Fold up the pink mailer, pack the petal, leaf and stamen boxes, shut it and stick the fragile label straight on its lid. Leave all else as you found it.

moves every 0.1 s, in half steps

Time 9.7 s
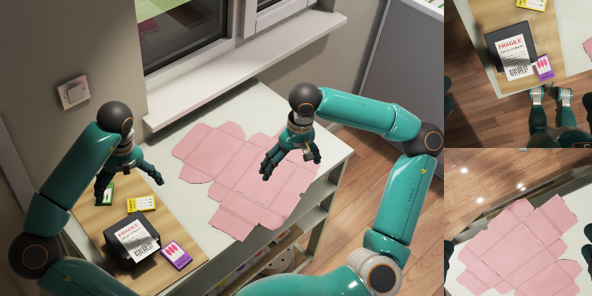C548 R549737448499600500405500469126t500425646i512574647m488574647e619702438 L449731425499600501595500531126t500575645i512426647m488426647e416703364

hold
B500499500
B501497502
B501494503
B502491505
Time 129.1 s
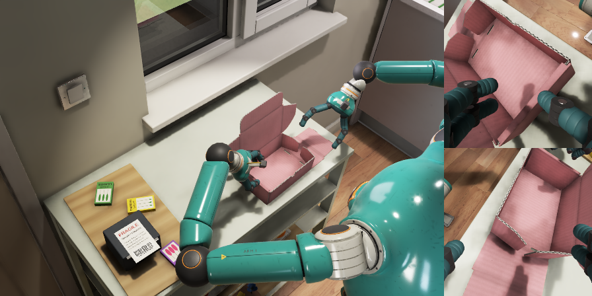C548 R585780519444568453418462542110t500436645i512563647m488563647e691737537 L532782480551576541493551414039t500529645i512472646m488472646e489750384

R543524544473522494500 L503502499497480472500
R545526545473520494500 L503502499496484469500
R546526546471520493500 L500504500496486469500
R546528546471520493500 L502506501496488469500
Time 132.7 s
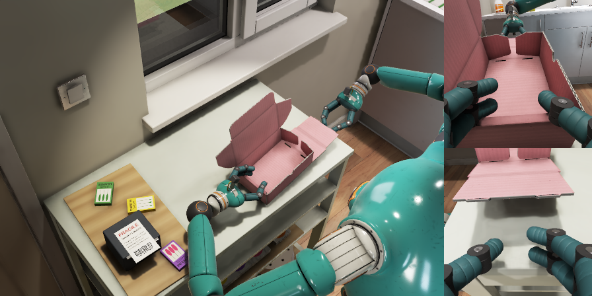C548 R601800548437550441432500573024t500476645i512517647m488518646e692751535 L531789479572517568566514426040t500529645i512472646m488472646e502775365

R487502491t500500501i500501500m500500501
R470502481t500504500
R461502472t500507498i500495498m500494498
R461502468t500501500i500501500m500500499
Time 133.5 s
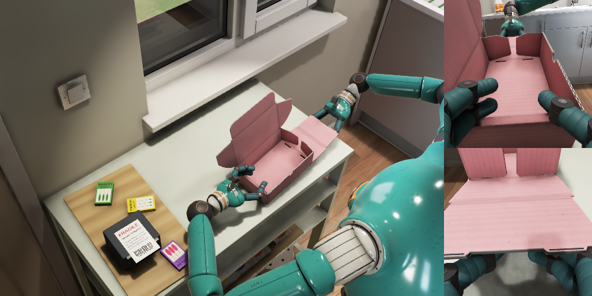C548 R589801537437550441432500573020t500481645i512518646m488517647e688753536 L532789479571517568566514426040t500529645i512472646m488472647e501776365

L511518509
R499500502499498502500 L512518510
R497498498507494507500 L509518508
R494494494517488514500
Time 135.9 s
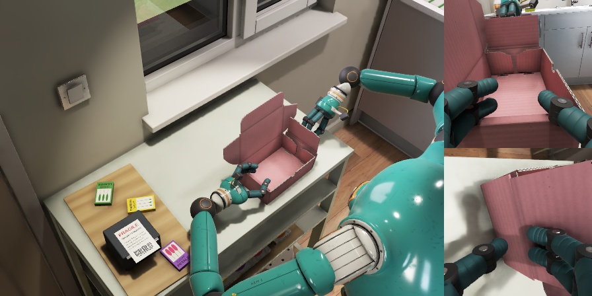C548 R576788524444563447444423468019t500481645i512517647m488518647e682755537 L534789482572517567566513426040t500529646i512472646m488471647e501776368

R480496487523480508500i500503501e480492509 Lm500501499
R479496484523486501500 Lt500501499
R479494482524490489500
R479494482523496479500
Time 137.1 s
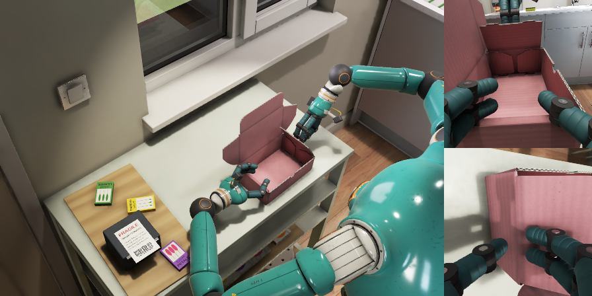C548 R571787519455579458443439445018t500481645i512516646m488515645e672749541 L534789481572518567566513426040t500529645i512472646m488472646e501776367

R488508485509502487500i500509503m500509503
R482512479518504479500i500509503m500509503 Lt500502501
R483516482523502472500i500509503m500509503
R485520490524500470500m500507502 Lm500501501
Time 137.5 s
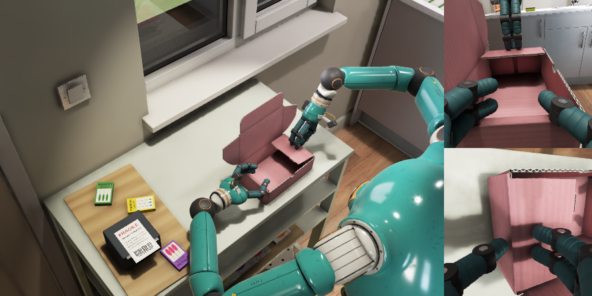C548 R569789516469590471434457439025t500481645i512524648m488522648e662746543 L534789481572517567566513426040t500529646i512472646m488472646e501776367

R488524497526500471500i500501500
R492526502524502473500i500495498m500502500 Lt500501501
R492526505523502472500i500493498m500499500
R494524506522500474500i500493498m500497499
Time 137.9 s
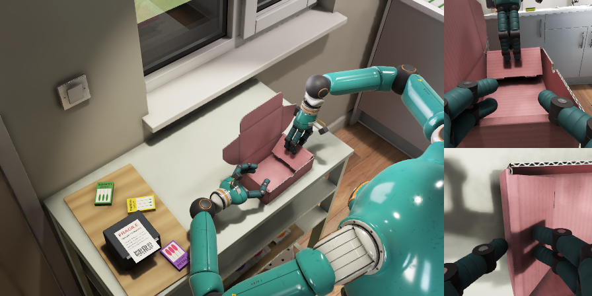C548 R567794517488599489427483433024t500481645i512521647m488524648e648744543 L534789481572517568566514426040t500529646i512472646m488471647e501776367

R495518504515500484500i500493499m500497500
Rm500496499 Lt500501500m500502499
Rm500496499
hold
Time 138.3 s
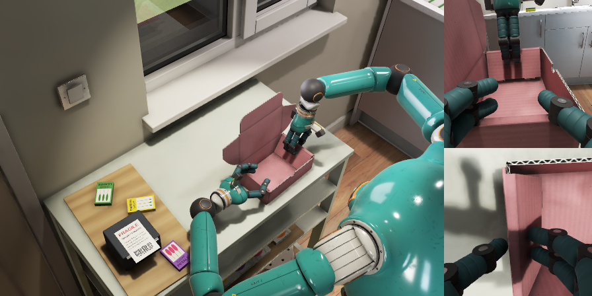C548 R567795517492599493427489433021t500481645i512517646m488520647e643743542 L534789481572517568566513426040t500529646i512472646m488472647e501776367

hold
Lt500501499
R499502502500500500500i500498501
hold
Ri500499501
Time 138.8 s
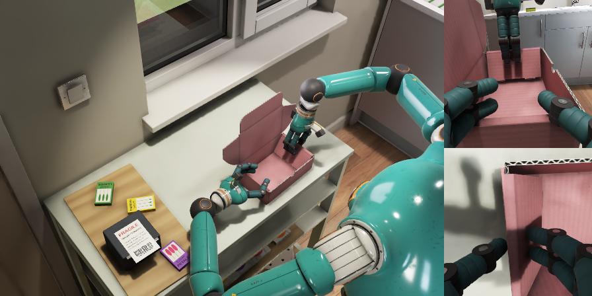C548 R567794517492599493427489432020t500481645i512517646m488519647e643743542 L534789482572517568566513426039t500529645i512472646m488472646e501776367

hold
Rt500494501i500506501m500505500
Rt500493500i500507500 Lt500502501
Rt500495500i500508500
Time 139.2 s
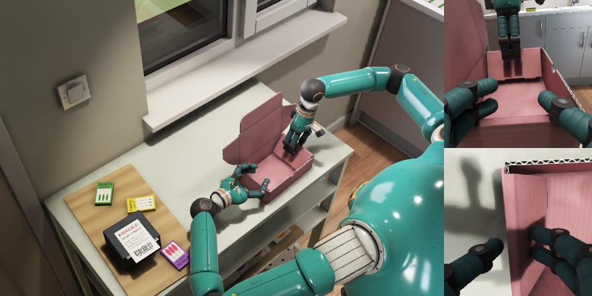C548 R567794517492599493427489432029t500476646i512521646m488523647e643743542 L534789482571517568567513427040t500529645i512472646m488472646e501776367

Ri500507500
R499508502502500497500
R496520502509500487500
R493530500516500479500i500501500
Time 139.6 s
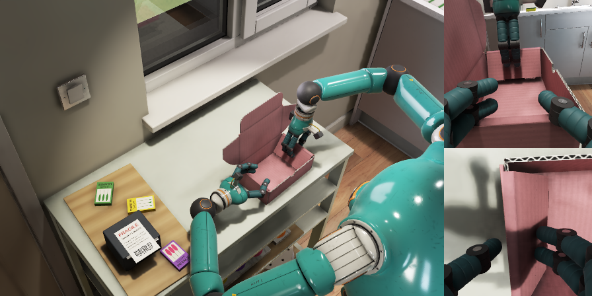C548 R567797517498600498427497432033t500475646i512526647m488524646e640743541 L534789481571517568566513426040t500529646i512472646m488472646e501776367

R491534499520500477500i500498500
R491530499517498480500
R494518501509498489500
hold
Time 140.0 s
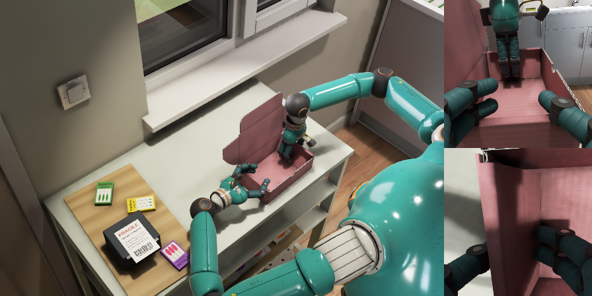C548 R565801517509599508428512432032t500475646i512525646m488524646e630744538 L534789481572517568566513426040t500529646i512472646m488472646e501776367

Ri500499500
hold
Rt500505500i500500501
Ri500501500 Lt500501500m500501501
Rt500505500
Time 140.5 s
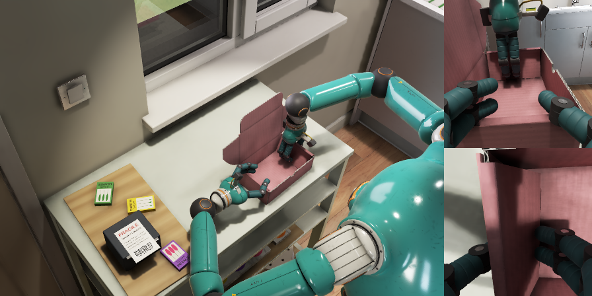C548 R566801517508599508428512432029t500478646i512525647m488524647e630744538 L534789481572517568566513426040t500529646i512472646m488472647e501776367

Rt500505500
Rt500508497i500492498m500493498
Rt500520491i500483495m500483495
Rt500530483i500474490m500474490
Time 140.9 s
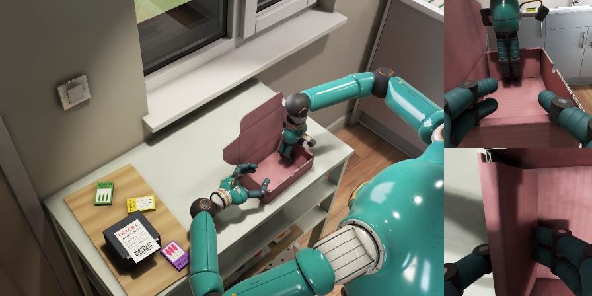C548 R566801517509599508428512432020t500482645i512520645m488520646e630744538 L534789482571517568566513427040t500529645i512472646m488472647e501776367

Rt500530483i500477491 Lm500502499
R497500498499500502500t500530483m500479491
R493498496492500509500t500526486i500487495m500486494
R495498497486500515500i500488496m500487495 L504518500
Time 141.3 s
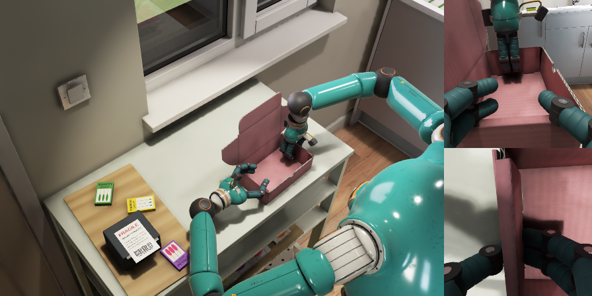C548 R567802518506600505427508432004t500490642i512510643m488510643e632745539 L533789481571518568567514427040t500529645i512472646m488472646e501776367

R498498499485500516500
R498498499485500516500i500487495m500485494
R498498499484500518500t500523487i500486494m500484493
R498498499484498518500i500485493
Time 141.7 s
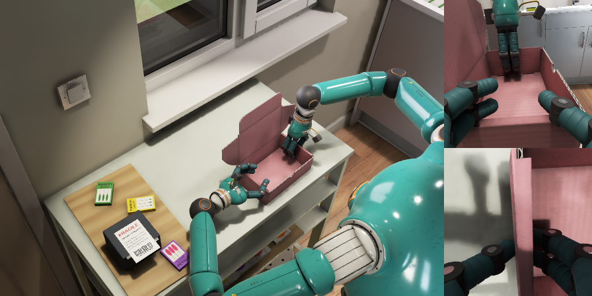C548 R567802518493600494427491432003t500491642i512512644m488512644e641747541 L533789481571518568567513427040t500529645i512472646m488472646e501776367

R500498500485498516500
R500498500485500516500
R501498503485500516500
R501498503485500516500t500521488i500483492m500482491
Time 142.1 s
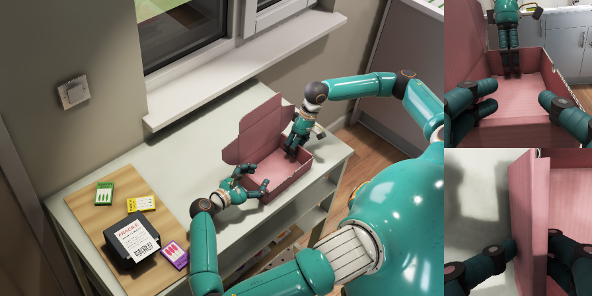C548 R567802519482597483429475434003t500493641i512513645m488513645e650749542 L533789481571518568567514427040t500529645i512472646m488472646e501776367

R502498504485500516500
R502500504486500515500 Lm500501501
R501500503492500509500t500519489i500481491m500480490
hold
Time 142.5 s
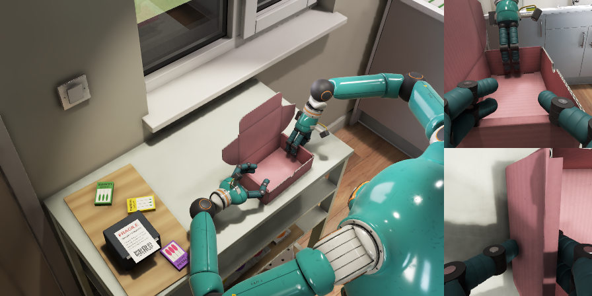C548 R568802519474593476432464436003t500493641i512514645m488513645e657751542 L533789481571518568566514427040t500529645i512472646m488472647e501776367

hold
R497500501500500500500t500516491i500483491m500483491 L505482503501504510500t500507501i500494500m500495500
R497500498501500498500t500510496i500487494m500487494 L507452504505508522500t500518500i500486500m500485499
R499500497504502498500t500504499i500492496m500491496 L507450507506512528500t500526499i500478500m500476499
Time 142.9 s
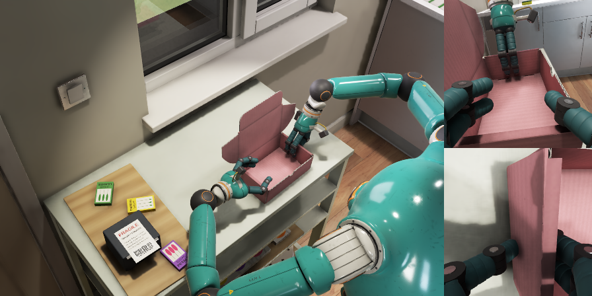C548 R567801519475594477432466436004t500493641i512514645m488514645e656751542 L534782482572524566562522424059t500540646i512464647m488464647e499772368

R501502498505502496500t500501501i500494497m500494497 L507476504505514529500t500526499i500474500m500473499
R499502497t500499501i500496498m500496498 L508488505506516532500t500520500i500477500m500477500
R499502497502500497500t500497501i500497498m500497498 L510492506504516534500m500486500
Rt500497502i500498499 L512492508504516534500t500505500m500494500
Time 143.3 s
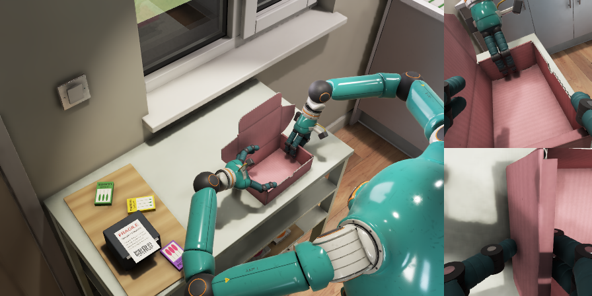C548 R567802518477595479430469435007t500490643i512514645m488514645e654751542 L536780483571540558545538419108t500564646i512439647m488438647e494764373

Rt500500501i500496499m500495498 L513492506506516532500
Ri500497500m500496499 L513492506506516532500
Rm500497499 L512492508503516533500e487464532
Ri500498499 L512492508504516534500e488464533
